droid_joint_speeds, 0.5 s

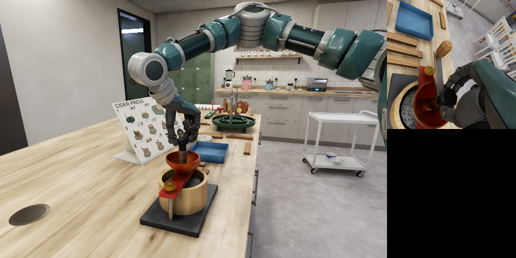R joints 112 15 -125 80 112 -105 170, 534 -116 220, -1 -1 -100, -46 -89 2, 32, tips 15 24 124, 24 70 125, 6 71 125, -10 40 66, -21 39 59. Torso joints 822. Base. Camera 311 425 415, 32 -91 -27, -94 -33 -1

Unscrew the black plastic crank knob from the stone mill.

[0.00, 0.00, 0.00, 0.00, 0.00, 0.00, 0.00, 0.85, 0.007, 0.058, -0.032, -0.004, -0.035, -0.013, -0.002, -0.033, -0.014, 0.000, 0.000, -0.007, 0.001, 0.002, -0.007, 0.000, 0.000, 0.000, 0.000]
